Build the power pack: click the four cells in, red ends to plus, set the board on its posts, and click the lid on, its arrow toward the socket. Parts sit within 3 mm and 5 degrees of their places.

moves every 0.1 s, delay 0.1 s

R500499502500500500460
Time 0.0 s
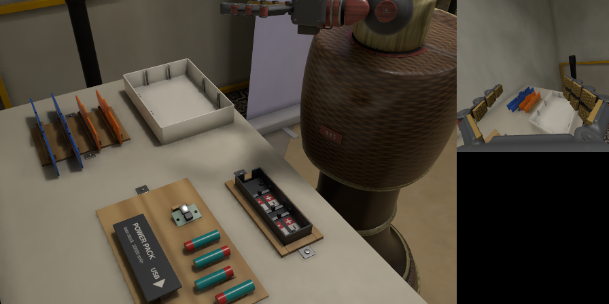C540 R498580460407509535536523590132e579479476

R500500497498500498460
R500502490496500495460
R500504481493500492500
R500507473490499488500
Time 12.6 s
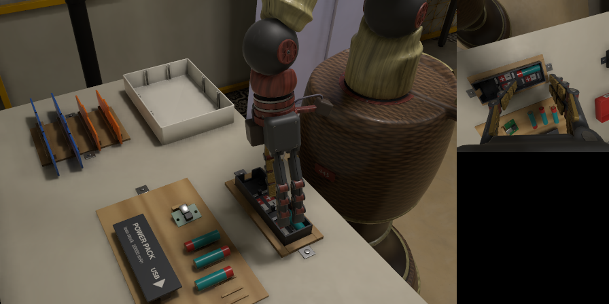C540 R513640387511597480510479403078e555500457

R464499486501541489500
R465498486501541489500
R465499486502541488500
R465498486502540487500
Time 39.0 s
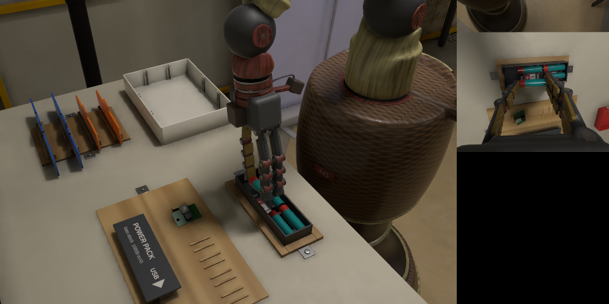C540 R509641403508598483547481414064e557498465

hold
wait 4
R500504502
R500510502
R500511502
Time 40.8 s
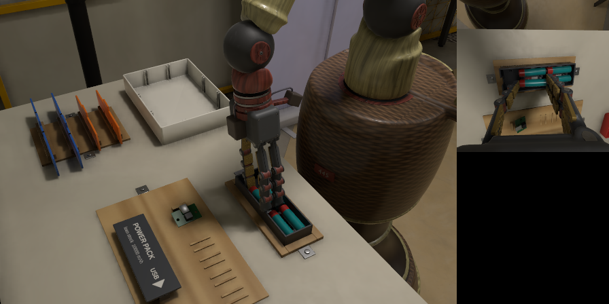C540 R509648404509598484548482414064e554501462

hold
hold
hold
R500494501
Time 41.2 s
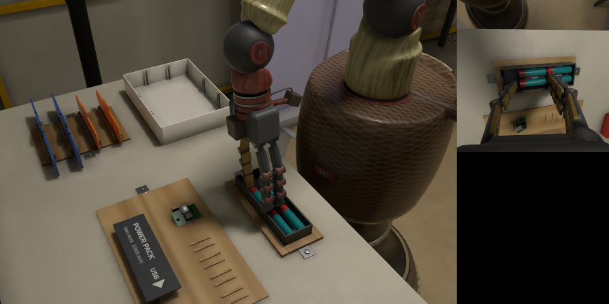C540 R509648404509598484548482414075e554501462

R500488501
R500485501
R501486501
R500490501
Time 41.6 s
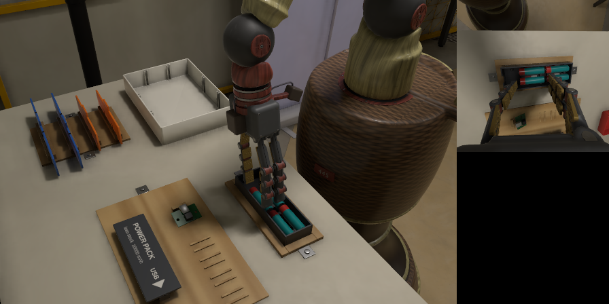C540 R509643404509598484548482414075e556499464

hold
hold
hold
hold
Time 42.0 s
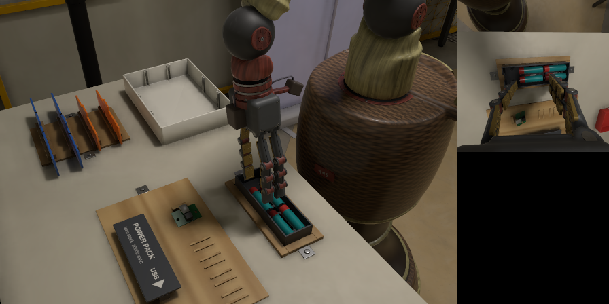C540 R509642404509598484548482414075e557499464

R501499501500493501460
R501499501500485503460
R501499501500476505460
R501499501500468506500
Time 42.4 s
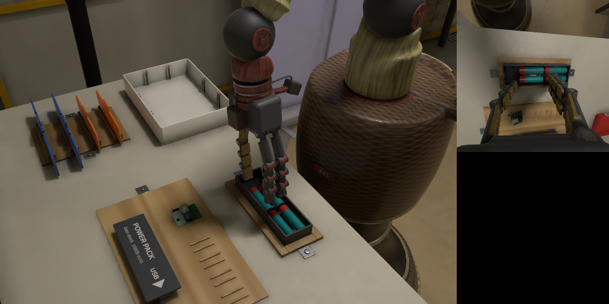C540 R509642404508599485561484423072e557499464

R501500501501463506460
R500500500501461506460
R500500500501461506460
R501500501502461506460
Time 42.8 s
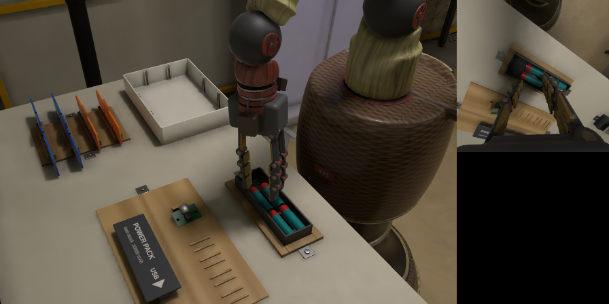C540 R509643403505600492596493475035e558499462

R501500501502461505465
R501500500502462504500
R500500500503467503500
R500499501503473502500
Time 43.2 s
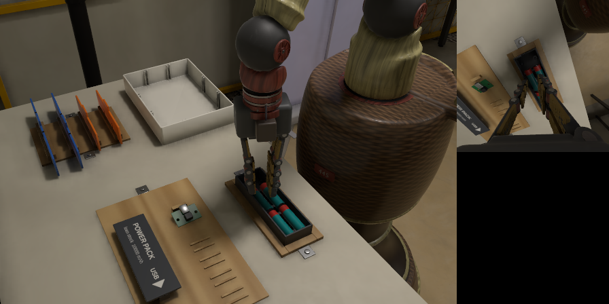C540 R510643403501600497597499525016e558500460

R500499501501481501500
R501499501500488501500
hold
R500498501500499500500
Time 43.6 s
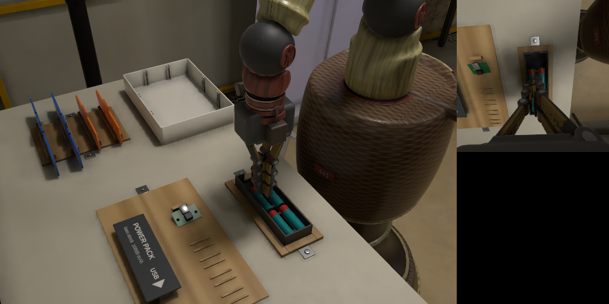C540 R510643403500600499587501548000e558500460

hold
R500499501500500500500
hold
R501503502
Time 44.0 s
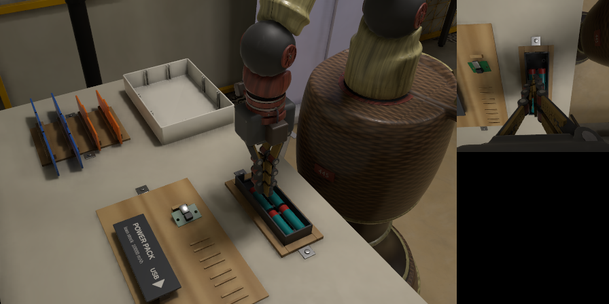C540 R510644403500600499587500549000e558500460

R501507501
R501510501
R500509501
R500509502
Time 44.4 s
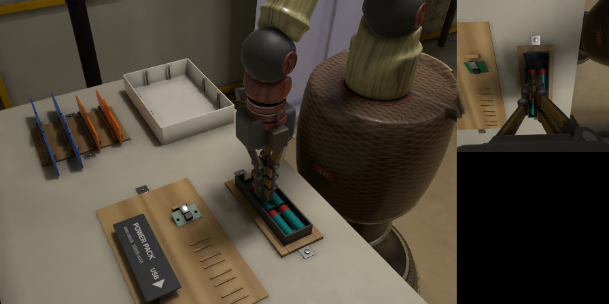C540 R510647403500600500587500549000e557502458

R500509501
R500512501
R500514501
R500515501
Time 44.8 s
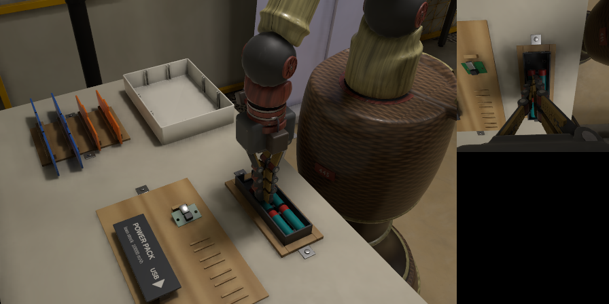C540 R510648403499600499587501549000e556502457

hold
hold
R501506502
R502497502
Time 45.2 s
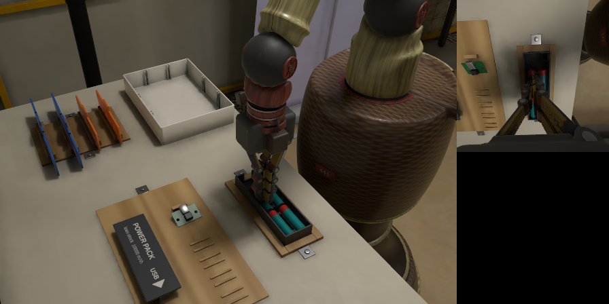C540 R510648403499600499587501549000e556502457

R507490505
R512486508
R513493509
R509505507
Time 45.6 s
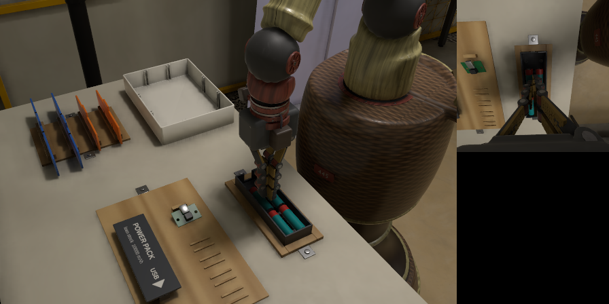C540 R514645405500600499587501549000e560500461

R503512503
R500513501
R500512501
R500516502
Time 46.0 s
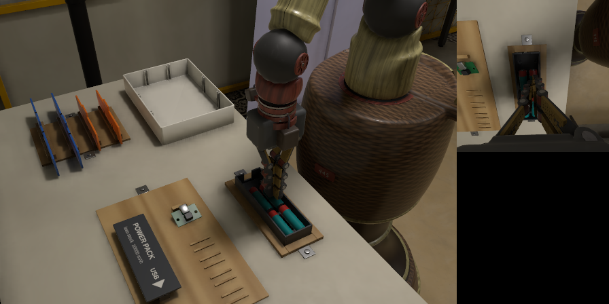C540 R515648405500600499587501549000e559501459

hold
R500517502
hold
hold
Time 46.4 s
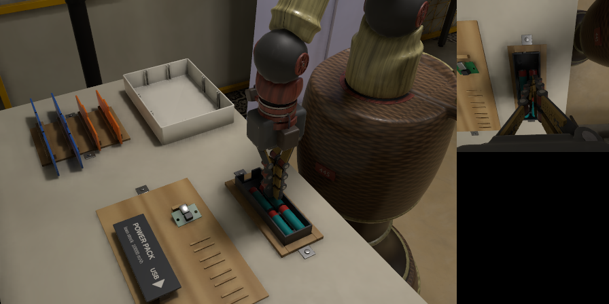C540 R515648405500600499587501549000e559501459

R500508502
R500499501
R502491497
R506485492
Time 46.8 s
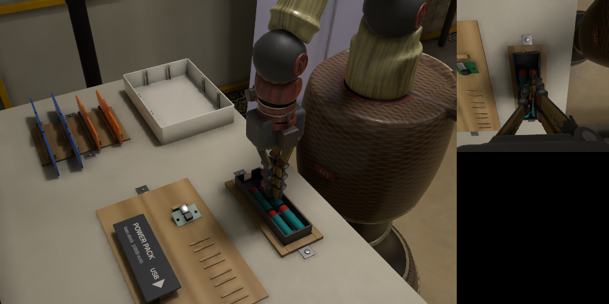C540 R515646404500600500587500548000e559501459

R511486484
R515493477
R515499474
R514501475
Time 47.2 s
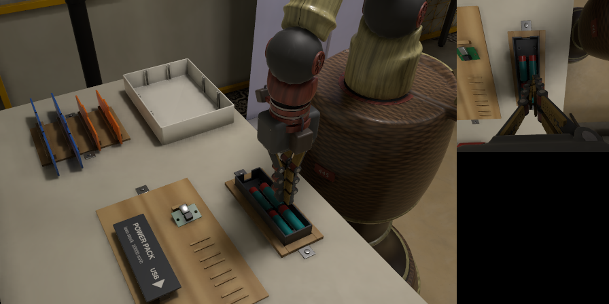C540 R521644395500600500587500549000e562500456

R509505484
R504509494
R501512500
R500511501
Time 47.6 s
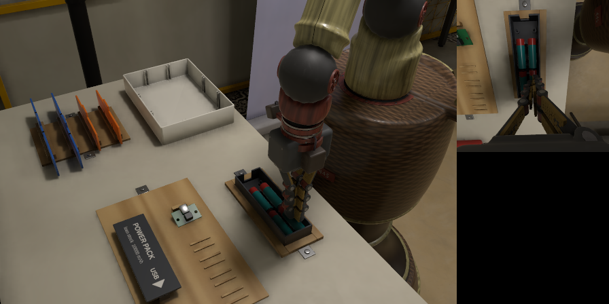C540 R523648390500600500587500549000e561503452

R500512502
R500515502
R500516502
hold
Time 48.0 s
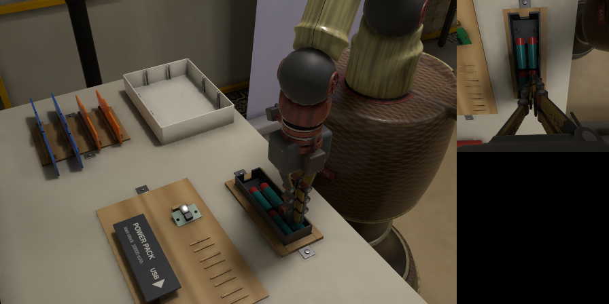C540 R523648390500600499587501548000e560503451

hold
R500508502
R500501502
R499492501
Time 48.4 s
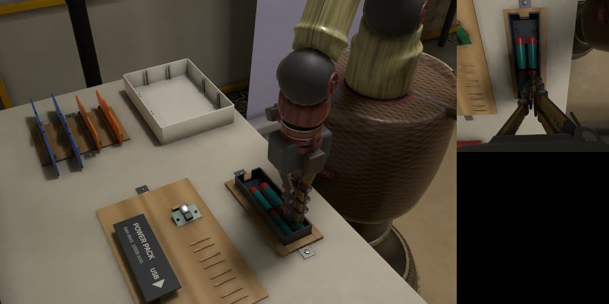C540 R523648390500600499587500548000e561503451

R496485500
R491488498
R488498495
R491507496
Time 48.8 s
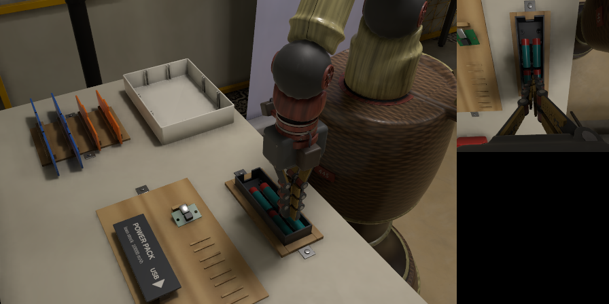C540 R520645388500600499587500549000e560502452

R496510499
R500510502
R501509502
R501512502
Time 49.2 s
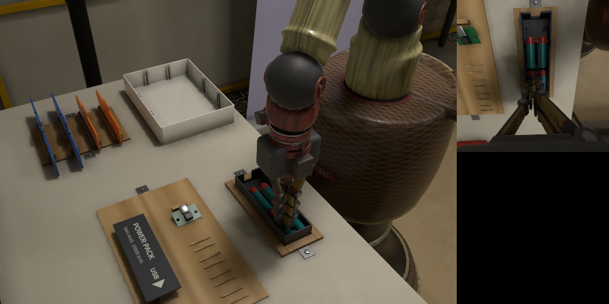C540 R519648387500600499587501549000e558504450

R501515502
R501516502
hold
hold
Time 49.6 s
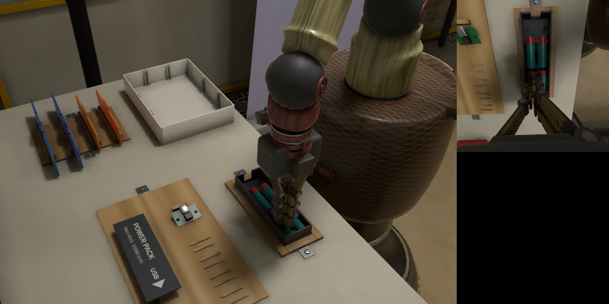C540 R519648387499600499587501548000e558504449

R501515503
R501509503
R501502503
R501493503
R501485503
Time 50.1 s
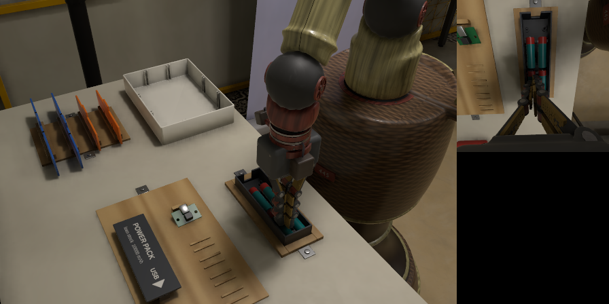C540 R519648387500600500587500549000e558504450

R501481503
R501485503
hold
hold
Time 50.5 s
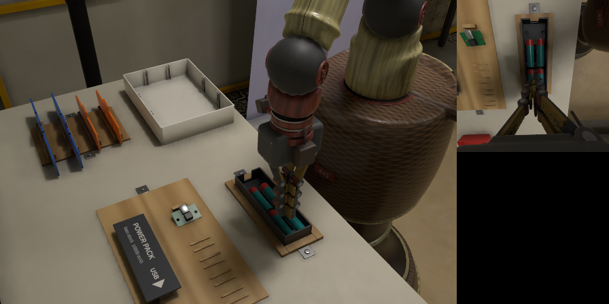C540 R519642388500600499587501549000e560501453

hold
R500498501
hold
hold
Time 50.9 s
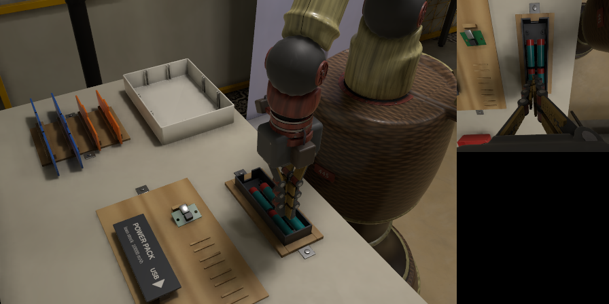C540 R519642387500600499587500549000e560501453

R492499502500500500526
R482498503499499499500
R470497505498499499500
R461496507497499499500
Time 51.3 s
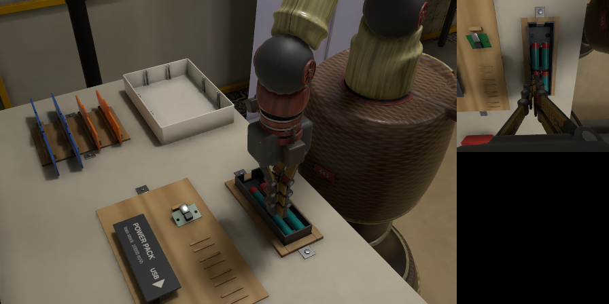C540 R509642389501600498587500550006e557502453

R456496507497499498500
R454497507497499499500
R454497507497499499500
R456496507497499499500
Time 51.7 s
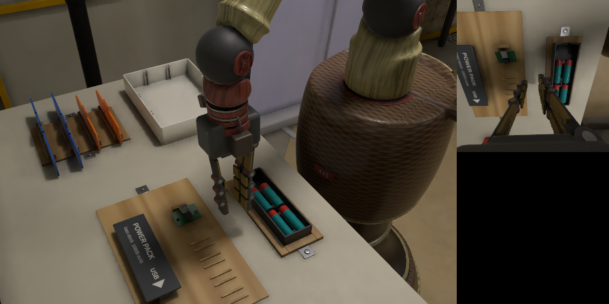C540 R489641391505600493586500551026e546505453

R461496506498499500500
R468497505498499500500
R479498503
R487498503499500500500
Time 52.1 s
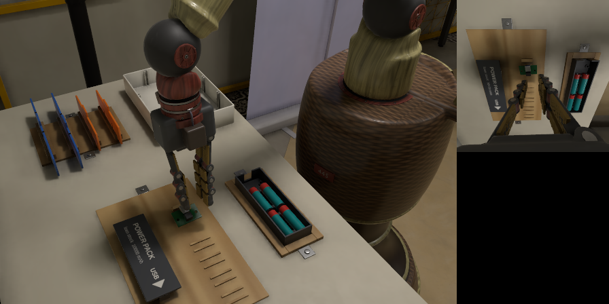C540 R477640393506599491585500552026e538508453

R494498502
hold
hold
hold
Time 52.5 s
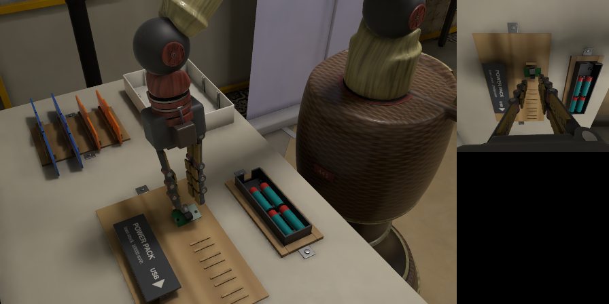C540 R475640393506599491585500552026e537509453

hold
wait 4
R501506500500500501500
R502513499500499501500
R502517499
